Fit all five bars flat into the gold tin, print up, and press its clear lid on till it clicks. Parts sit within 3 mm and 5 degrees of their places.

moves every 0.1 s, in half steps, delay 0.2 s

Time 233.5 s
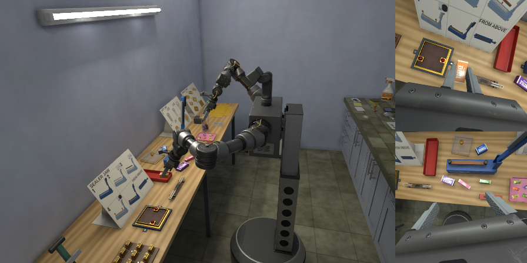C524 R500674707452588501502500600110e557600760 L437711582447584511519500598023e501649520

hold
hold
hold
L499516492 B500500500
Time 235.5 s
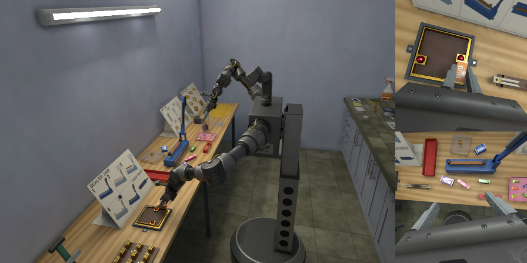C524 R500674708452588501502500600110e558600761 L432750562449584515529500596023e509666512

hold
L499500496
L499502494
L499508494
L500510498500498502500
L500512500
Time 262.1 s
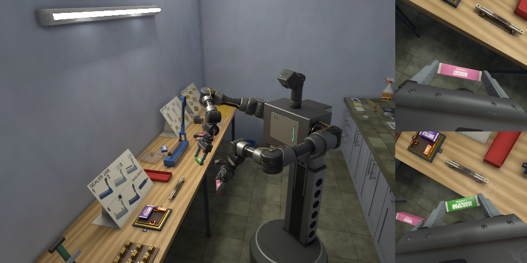C524 R485715623455587480459500591075e508632692 L511732578448586502504500600101e576663524

L500500502 B572498475
B571498474
B570499476
B567499477
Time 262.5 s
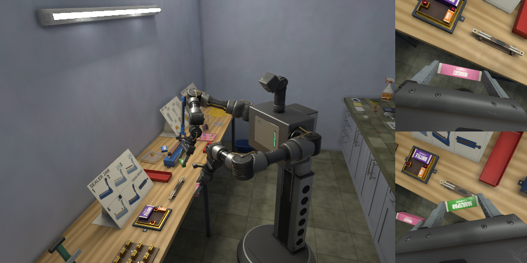C524 R457715622454587484467500594075e486632689 L480733575449586506511500599101e542663516

B564499476
B560499477
B555499481
B547499483
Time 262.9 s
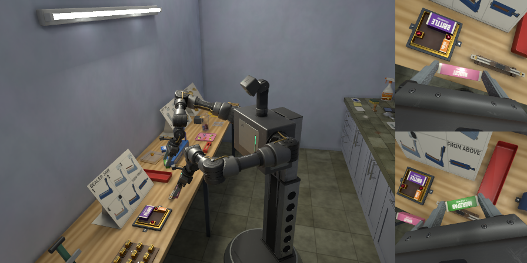C524 R432715622453587487473500596075e466632688 L452733573449586510518500598101e509663511

B539499486
B531500489
B523500492
B513500495
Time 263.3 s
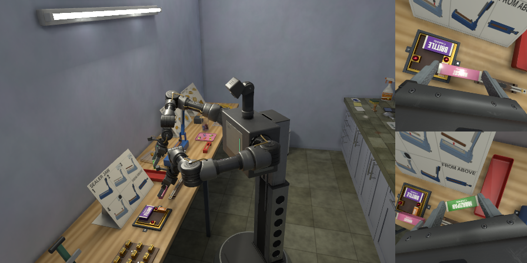C524 R415716624452587489478500598075e451632687 L432733574450586512523500597101e485663508

hold
hold
hold
R502498498
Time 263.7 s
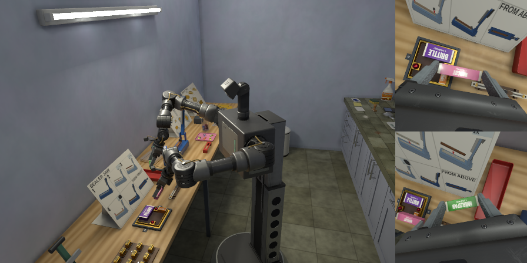C524 R411716623452587490478500598075e445632687 L427733574450586512524500597101e477663507

hold
hold
hold
hold
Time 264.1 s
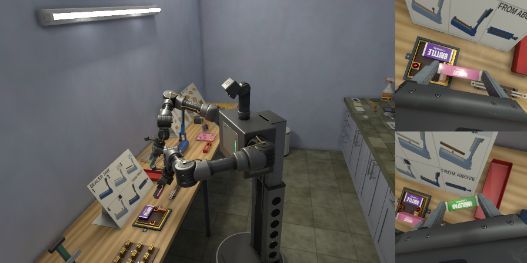C524 R411715624452587490479500598075e446632687 L427733574450586512524500597101e477663508

hold
hold
hold
L501508482
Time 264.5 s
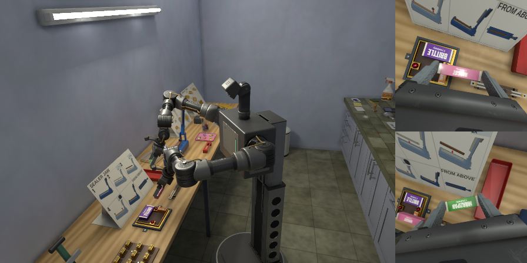C524 R412715624452587490479500598075e446632687 L428733574450586512524500597101e477663508

L504516462500502500500
L506524438500504500500
L507528420500504500500
L508530406500504500500
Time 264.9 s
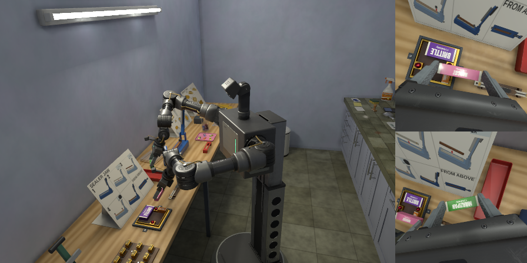C524 R411715624452587490479500598075e446632687 L428735570450586513525500597101e478664504

L508530404500504500500
L506532414500504500500
L505536432500504500500
L505538460
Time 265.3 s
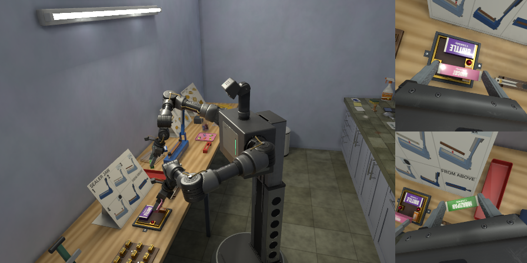C524 R411715624452587490479500598075e446632687 L429741552450586514528500596101e485668488

L503532484
L500518500
L500504502
hold
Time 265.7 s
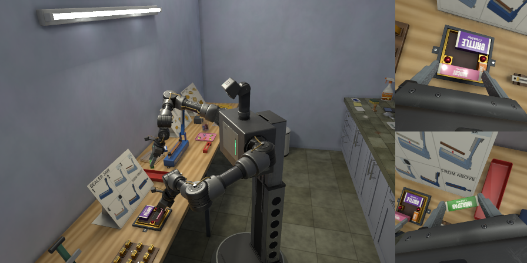C524 R411715624452587490479500598075e446632687 L430748544451586515529500596101e490673480

hold
hold
hold
hold
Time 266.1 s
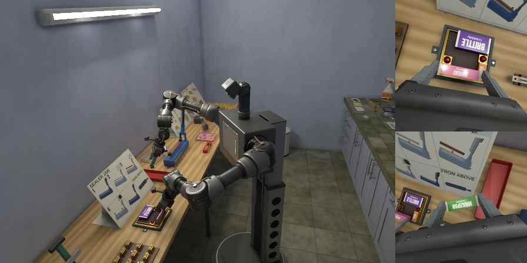C524 R411715624452587490479500598075e446632687 L430748545451586515529500596101e491674480

L498500502
L498502502
L498506500
L498510500
L500510500
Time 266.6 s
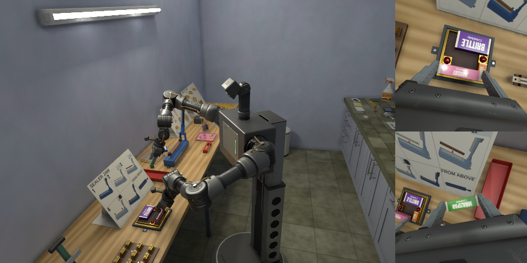C524 R411715624452587490479500598075e446632687 L429748545451586515529500596101e490674480

L500512500
L502510500
L500512500
L500512500
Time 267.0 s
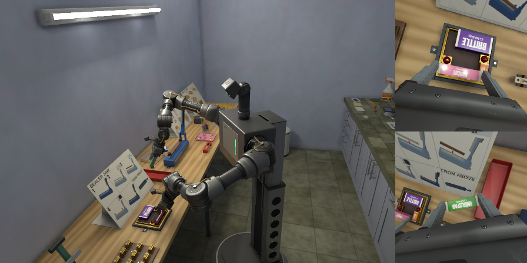C524 R411715624452587490479500598075e446632687 L429751545451586515529500596101e491676481

L500512500
L502510500
L502506500
hold
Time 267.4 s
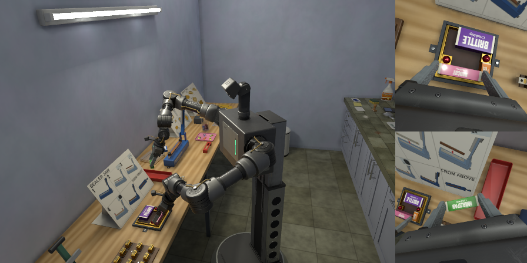C524 R411715624452587490479500598075e446632687 L429753545451586515529500596101e491677481

hold
L500500500502500500510
L500500500502500500508
hold
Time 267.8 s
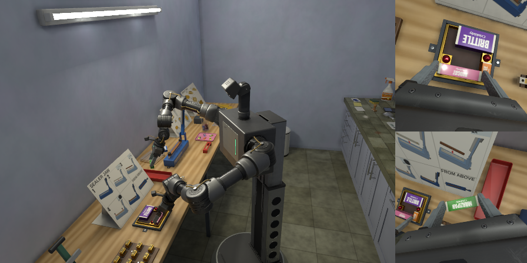C524 R411715624452587490479500598075e446632687 L429754545451586515529500596101e491678481

hold
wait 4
R499506480500494498500 L500478500
R499514457503486496500 L502452498
R500524429503476496500 L503424492500498500500
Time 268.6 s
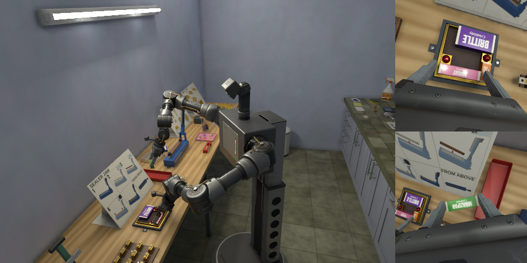C524 R411715624452587490479500598075e446632687 L429754545451586515529499596109e491678480

R498530413503468494500 L510412479498494498500e496434485
R499534400503464494500 L520416451499484496500e509432471
R497536396501462494500 L531428422499474496500e523436459
R500534392501462496500 L541446403499468494500e533450447
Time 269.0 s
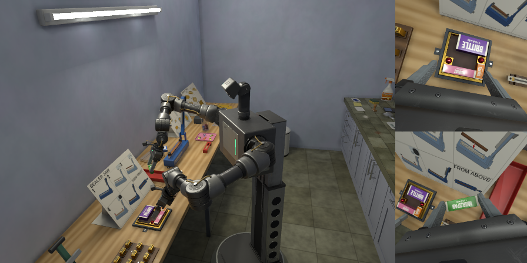C524 R411720612457589485465499594075e442635678 L430741543450586514527500596109e491669479

R498532390500462498500 L544456396499466494500e542442446
R498528390498460498500 L545458392499464496500e545430449
R498528394498462500500 L546460394498464498500e550420454
R500528394496462499500 L548462395498464498500e554424456
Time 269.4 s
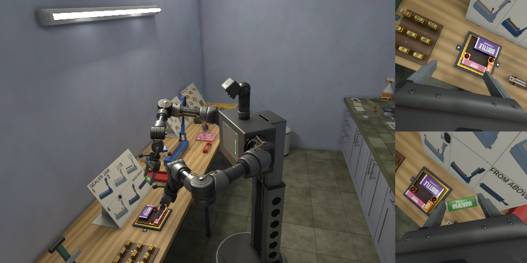C524 R410727590465591476441499581075e438640663 L437729526451587504508499600109e497658469

R500524394496462501500 L546458396498466498500e560428459
R496518392496460501500 L541456403500468498500e556436467
R498522392495460503500 L537466415500472500500e551446472
R498526392493462503500 L527476436498478500500e538462480
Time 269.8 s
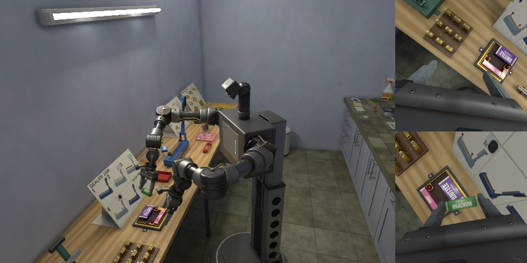C524 R410732569474590466422501563075e437646649 L446721505452588492483500599109e508643460

R497534398493464505500 L517484458498486500500e524480488
R496546414493470505500 L507490481
R497554435495476503500
R500550465
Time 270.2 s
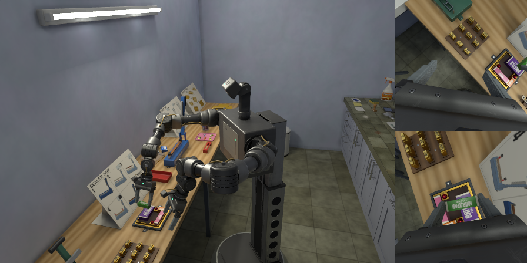C524 R409738547482589457408501540075e440653632 L452715491454587485468500595109e516635455

R500538488498496502500
R500520500
R500508502
R500500502500500500500
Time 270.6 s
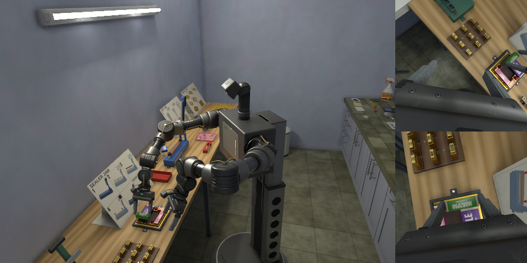C524 R409747538486588454404500529075e442661623 L452715490454588484468500595109e517635455

hold
hold
hold
hold
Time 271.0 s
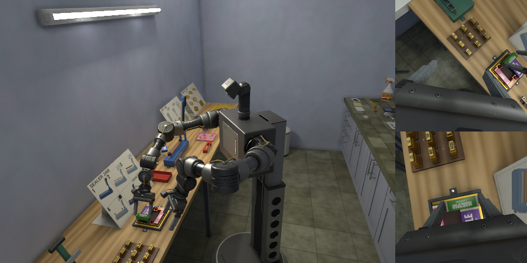C524 R409748538486587453404500529075e442662623 L452715490454588484468500595109e517635455

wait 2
R500500502
R501504504
R501508504
R502510502
R500512500
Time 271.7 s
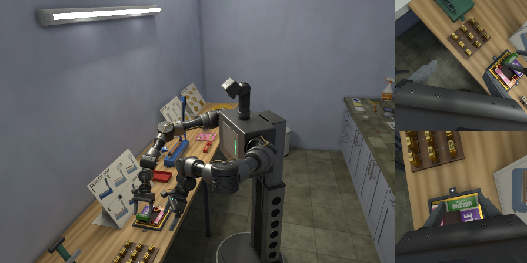C524 R409749539486587454404500529075e442662623 L452715490454588484468500595109e517635455

R502512498
R502512500
R500510500
R500512502
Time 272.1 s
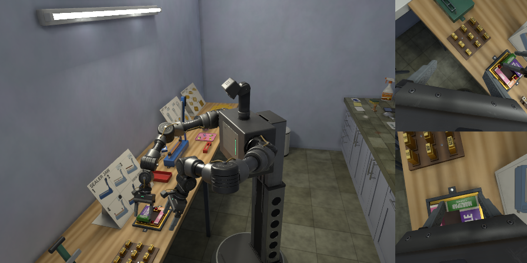C524 R409751539486587454404500529075e442664623 L452715490454588484468500595109e517635455

R500512500
R500508500
R500504500
hold
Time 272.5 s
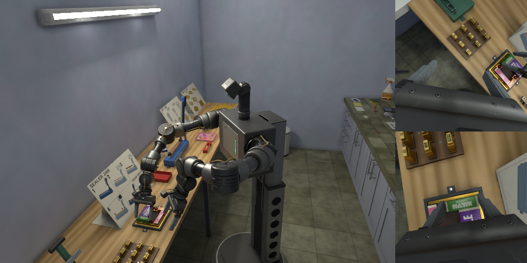C524 R409754539486587453404500529075e443666623 L452715490454588484468500595109e517635455

hold
R500500500500500500510
R500500500500500500508
hold
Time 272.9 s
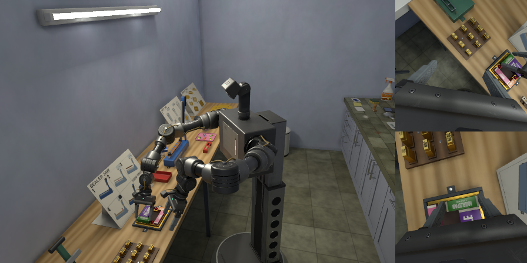C524 R409754539486587453404500529075e443666623 L452715490454588484468500595109e517635455

hold
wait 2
R500476500
R501450504
R501424516500506498500
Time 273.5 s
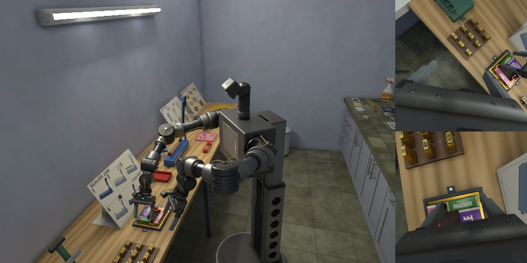C524 R409754539486587453404500529083e443666623 L452715490454588484468500595109e517635455

R502418535503512494497 L502500500
R501432565506522489500
R502456594509530485500e484450568
R502474610509536483500
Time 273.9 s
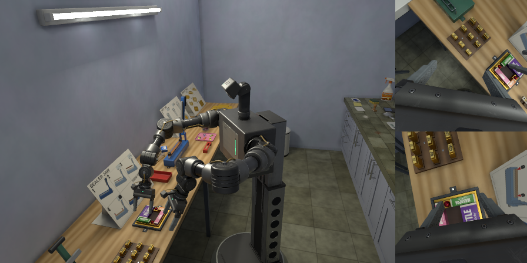C524 R409741542485588455406501533083e441657628 L452715490454588484468500595109e517635455

R501480612509536483500
R501486612511538484500
R501488612511538484497
R503490612511538486500
